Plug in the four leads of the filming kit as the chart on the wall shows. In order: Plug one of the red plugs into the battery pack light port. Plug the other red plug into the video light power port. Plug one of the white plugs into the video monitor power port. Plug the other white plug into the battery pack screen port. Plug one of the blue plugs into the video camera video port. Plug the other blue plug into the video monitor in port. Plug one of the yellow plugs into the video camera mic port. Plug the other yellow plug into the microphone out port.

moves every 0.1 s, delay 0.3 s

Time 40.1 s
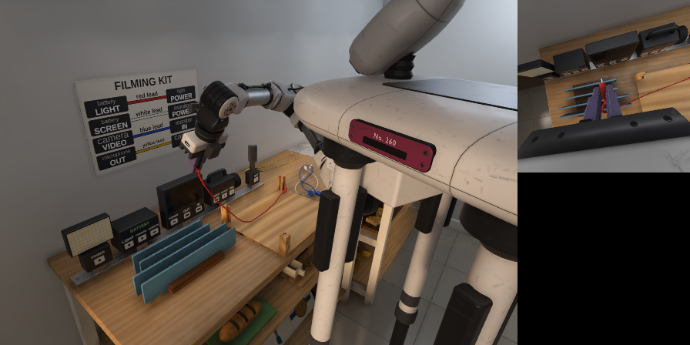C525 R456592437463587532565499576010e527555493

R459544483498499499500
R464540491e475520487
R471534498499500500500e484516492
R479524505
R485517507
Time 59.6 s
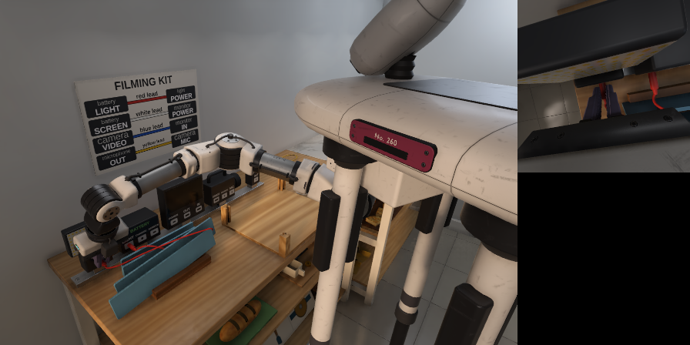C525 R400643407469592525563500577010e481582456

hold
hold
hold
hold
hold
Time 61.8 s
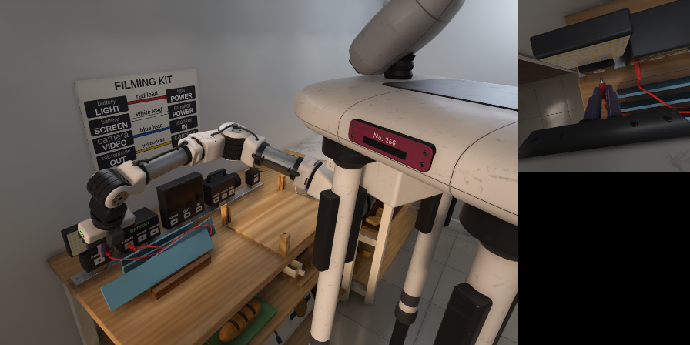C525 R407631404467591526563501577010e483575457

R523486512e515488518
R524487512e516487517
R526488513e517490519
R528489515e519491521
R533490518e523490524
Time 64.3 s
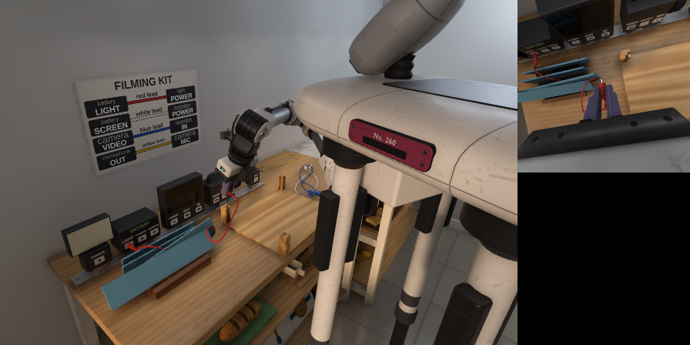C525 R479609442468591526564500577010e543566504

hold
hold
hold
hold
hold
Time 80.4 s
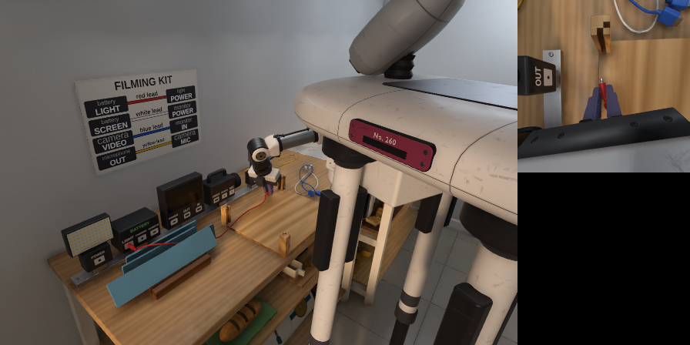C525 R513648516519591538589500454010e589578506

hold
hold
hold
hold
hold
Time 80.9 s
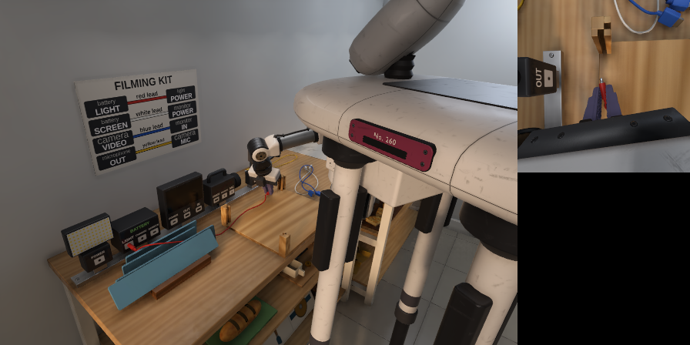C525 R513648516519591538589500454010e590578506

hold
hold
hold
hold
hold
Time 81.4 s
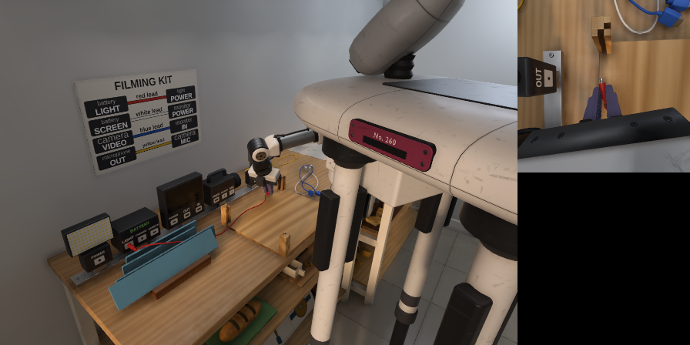C525 R513648516519591538589500454010e590578506

hold
hold
hold
hold
hold
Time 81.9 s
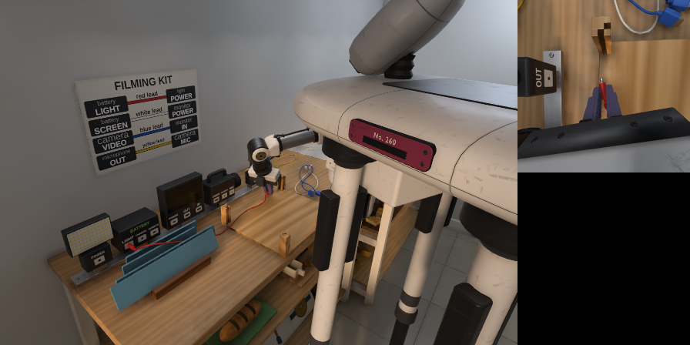C525 R513648516519591538589500454010e590578506

hold
hold
hold
hold
hold
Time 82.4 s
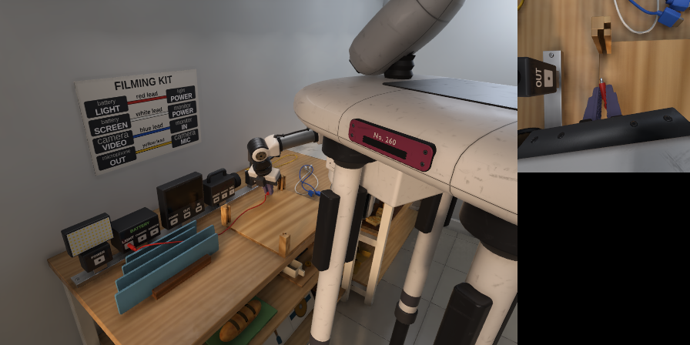C525 R513648516519591538589500454010e590578506

hold
hold
hold
hold
hold
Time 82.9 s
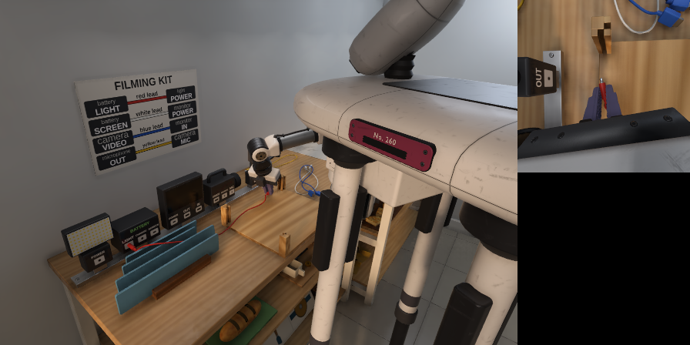C525 R513648516519591538589500454010e590578506

hold
hold
hold
hold
hold
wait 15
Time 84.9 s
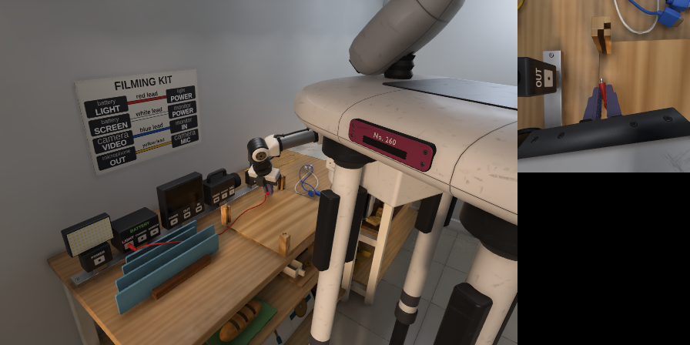C525 R513648516519591538589500454010e590578506

hold
hold
hold
hold
hold
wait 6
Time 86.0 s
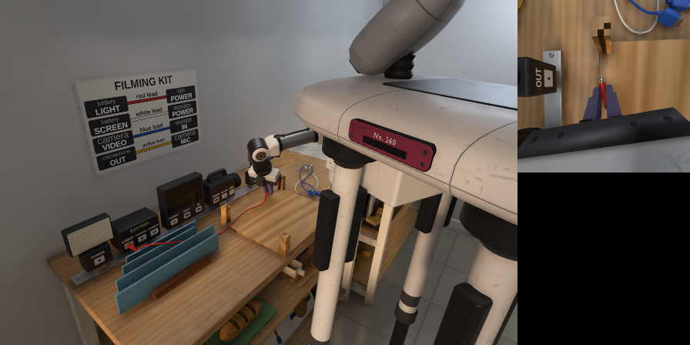C525 R513648516519591538589500454010e590578506

hold
hold
hold
hold
hold
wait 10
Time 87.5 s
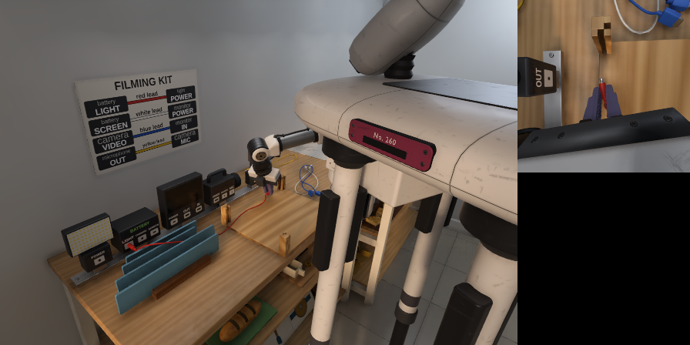C525 R513648516519591538589500454010e590578506

hold
hold
hold
hold
hold
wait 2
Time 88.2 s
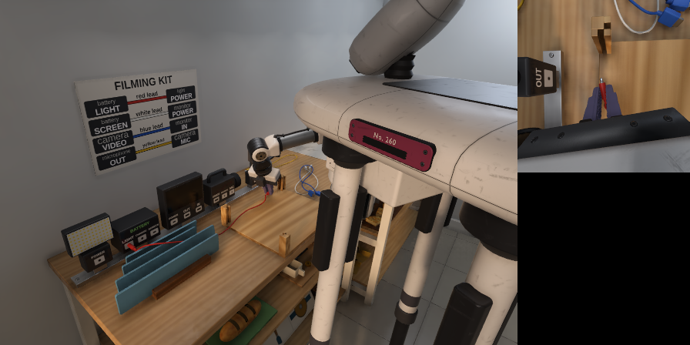C525 R513648516519591538589500454010e590578506

hold
hold
hold
hold
hold
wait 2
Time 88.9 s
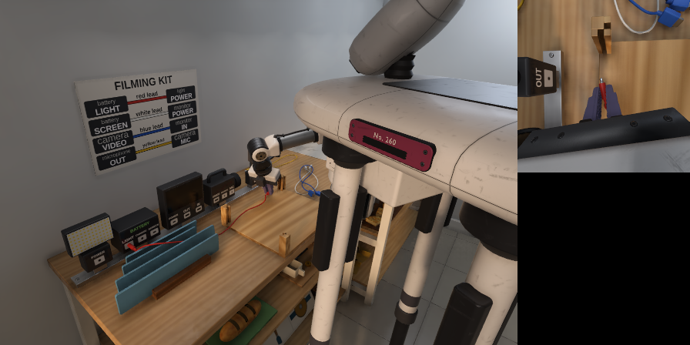C525 R513648516519591538589500454010e590578506

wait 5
R503501494500498500500e503496498
R507501488500496500500
R510501485500495500500
R509501484500495500500
R507503486500495500500
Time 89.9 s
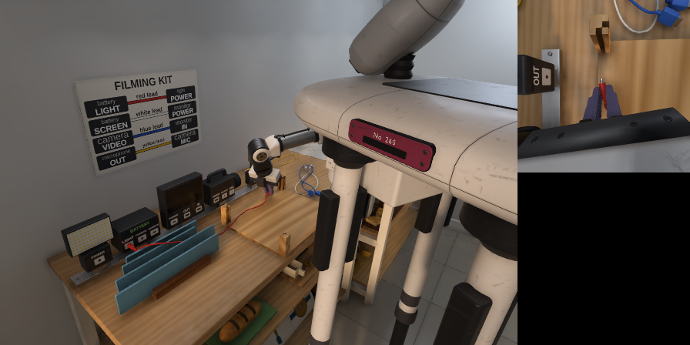C525 R514649514519591538590500456010e590577505

R506504490500496500500
R504506494
R502506498
R500504499
hold
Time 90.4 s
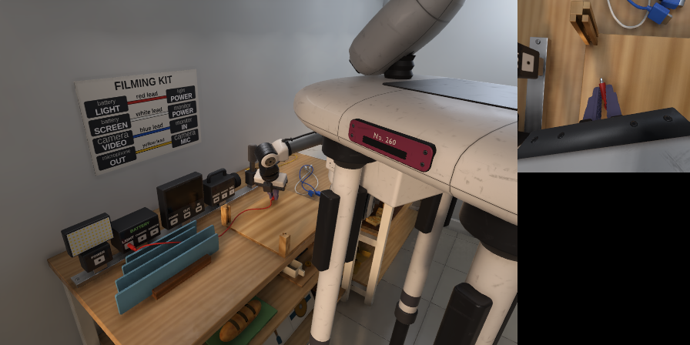C525 R518650508515591540593500463010e595577504

R500500500
hold
hold
hold
hold
R500500500500500500518
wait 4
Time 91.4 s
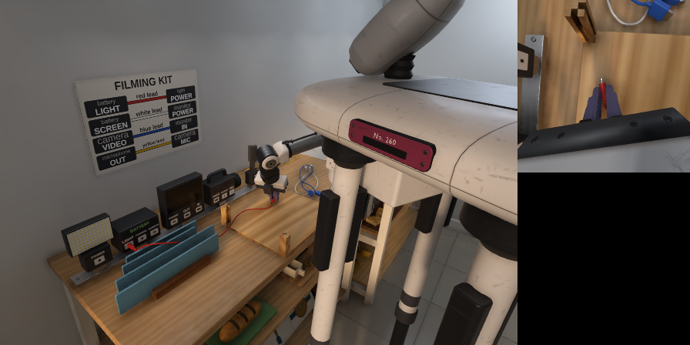C525 R518651508515591539593500463010e595578504

hold
hold
hold
hold
hold
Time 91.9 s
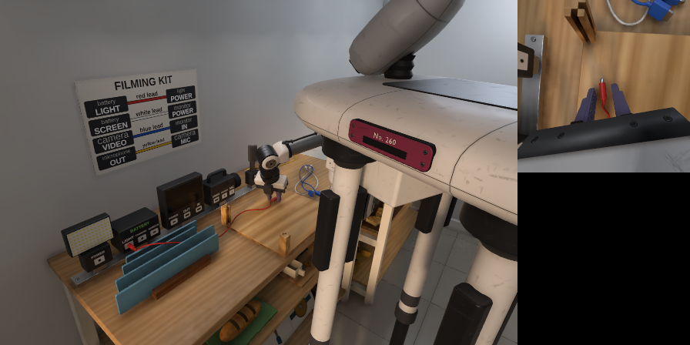C525 R518651507515591539593500463028e595578504

hold
hold
hold
hold
hold
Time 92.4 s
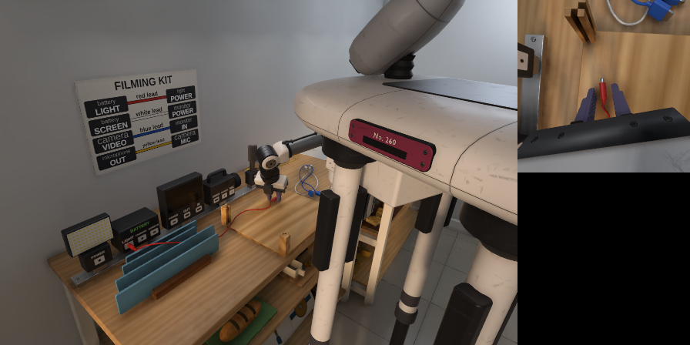C525 R518651507515591539593500463028e595578504

R498490496500500500534
R496479491500499500500e496485497
R494466487499493500500
R492458485498487500500
R488454484496478501500
R484457481495469500500
R477470473495465500500e500498499
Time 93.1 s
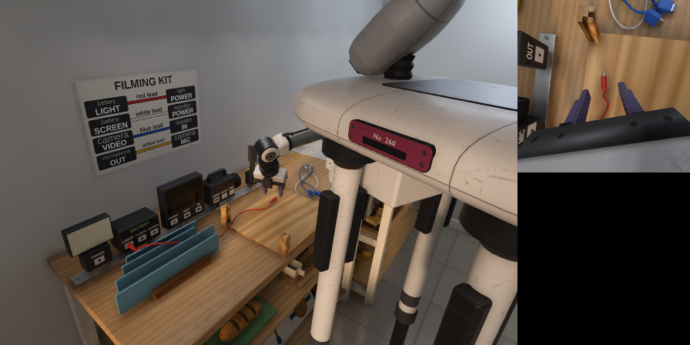C525 R516641504513591540595500469058e595573503

R470484463495464499500e486501507
R465495456494464499500e473505512
R464499453494464498500
R463501452495465497500
R463501452495465497500
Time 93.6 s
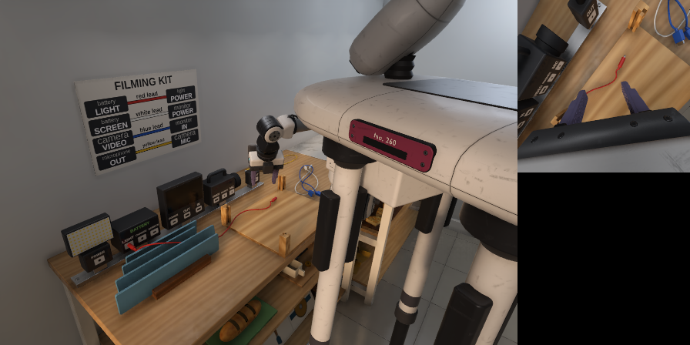C525 R505625489492594533597500525062e595570501

R464501452495465496500
R465500452496465496500e446504507
R465500452497464496500e443502502
R465500453497464496500
R466500452497465495500
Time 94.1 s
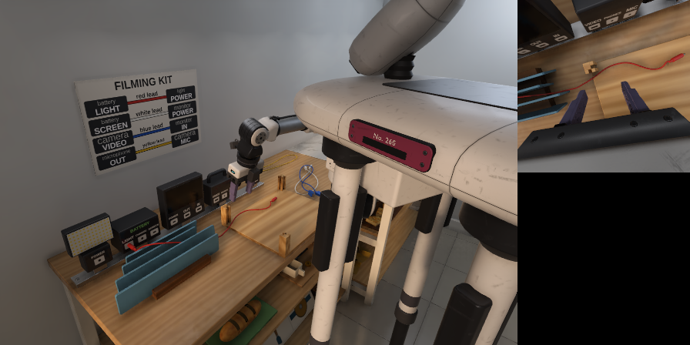C525 R486625465482597515563499578062e572574508

R466500453498465495500
R467500453500465495500e437502483
R467500453500465495500e438502478
R467500454501465495500e440501473
R467500454501465495500
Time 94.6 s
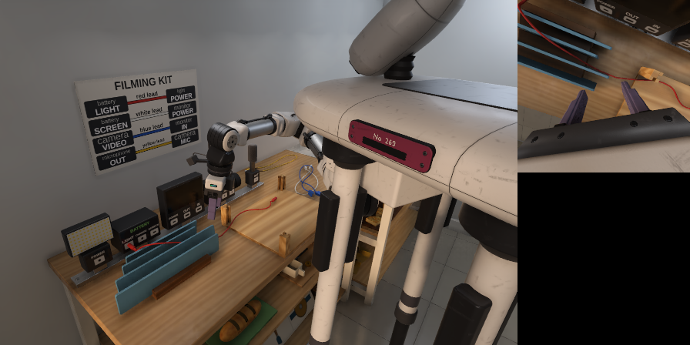C525 R468625440486599501504500600062e540576506

R467500455502465495500
R467501456503465496500
R472506463503470497500
R479510471502478498500e471504472
R488514484501487500500
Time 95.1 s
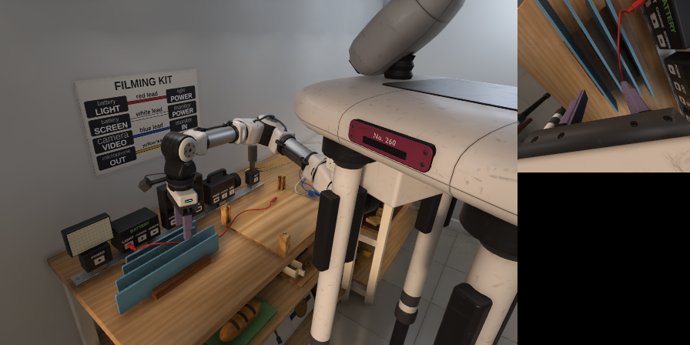C525 R451625416497600498444500583062e509577491

R494514493500494501500
R498510499
R499504500500500500500
R500500500
hold
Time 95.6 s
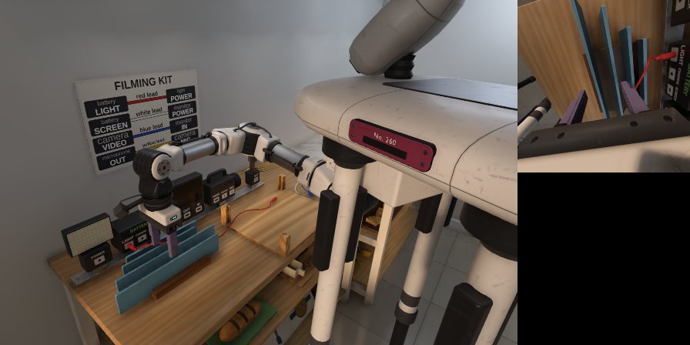C525 R443631405500600500423500563062e495580479

hold
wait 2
R499509501
R498518502
R498522502
R499520501
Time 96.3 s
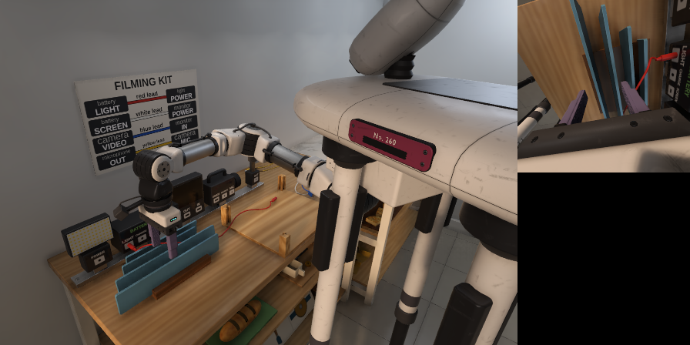C525 R443632405500600500423500563062e495581479

R500519500e500505501
R500518500e500505501
R500517500
R500515500
R500510500
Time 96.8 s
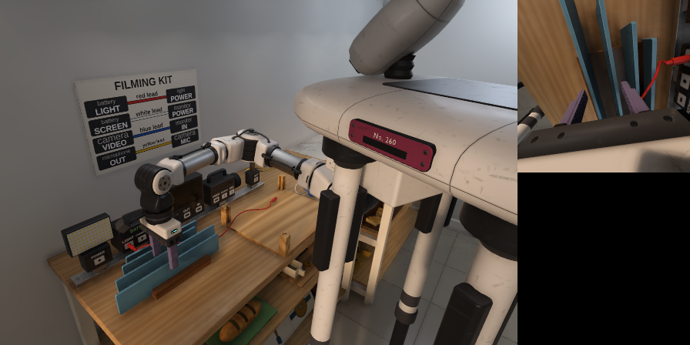C525 R442641406500600500423500563062e494586479

hold
hold
hold
R500500500500500500496
hold
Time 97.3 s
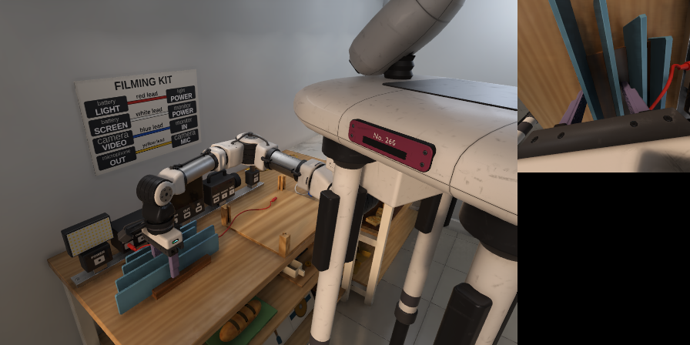C525 R442647406500600500423500563062e494589480

R500500500500500500496
hold
R500500500500500500496
R500500500500500500496
R500500500500500500496
R500500500500500500496
R500500500500500500496
R500500500500500500496
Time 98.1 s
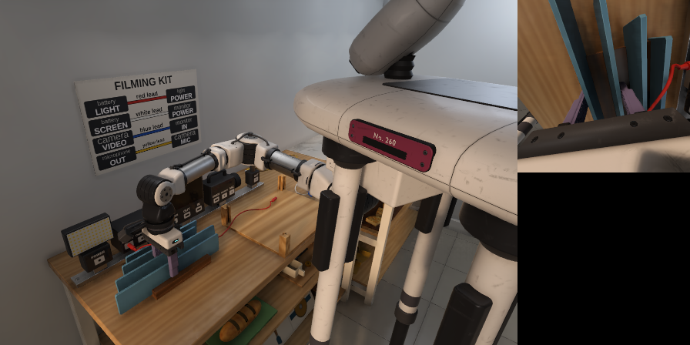C525 R442647406500600500423500563054e494589480

R500500500500500500496
R500500500500500500496
R500500500500500500496
R500500500500500500496
R500500500500500500496
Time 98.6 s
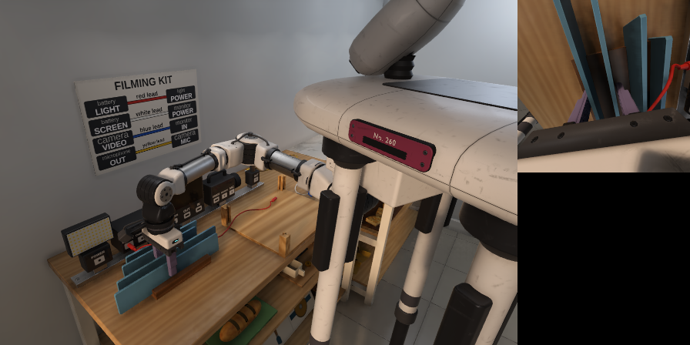C525 R442647406500600500423500563043e494589480

hold
R500500501500500500496
hold
R500500501500500500496
hold
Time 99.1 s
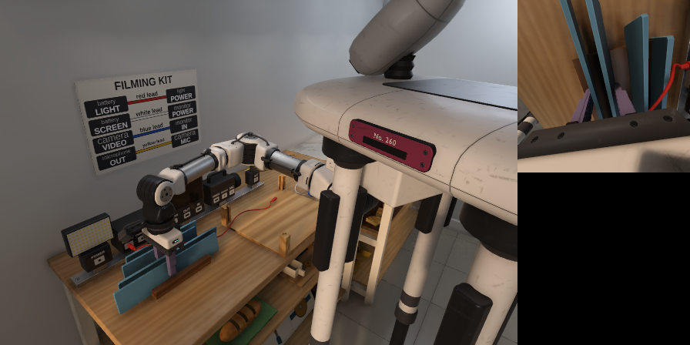C525 R442647406500600500423500563037e494589480

hold
hold
R499500500500500500505
hold
hold
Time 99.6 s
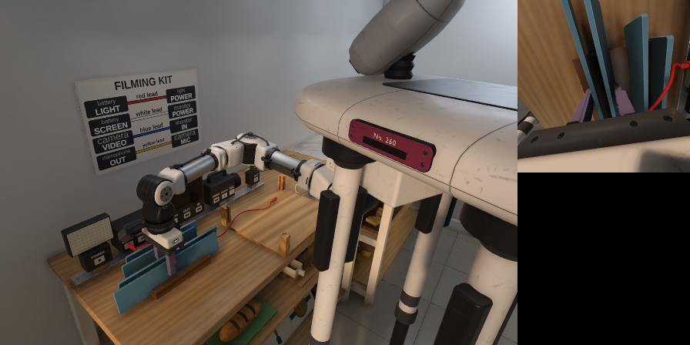C525 R442647406500600500423500564036e494589480

hold
hold
R500501500
hold
hold
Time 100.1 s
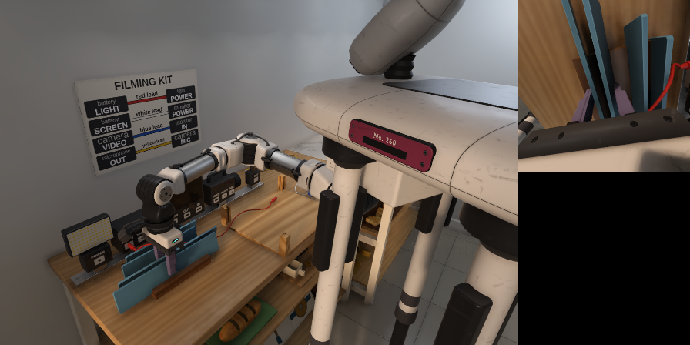C525 R442647406500600500423500564035e494589480

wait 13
R500502500500500500505
hold
hold
hold
hold
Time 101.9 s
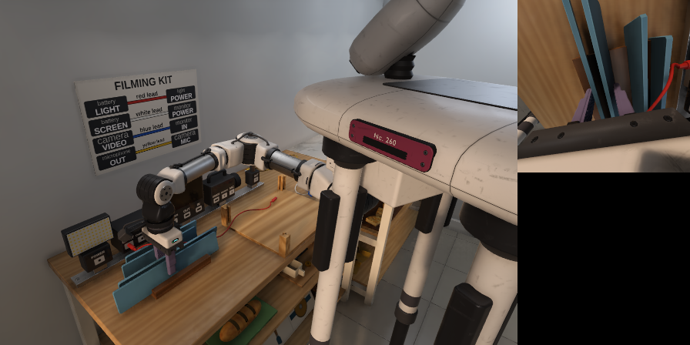C525 R442647406500600500423500564035e494589480

R500502500
hold
hold
hold
hold
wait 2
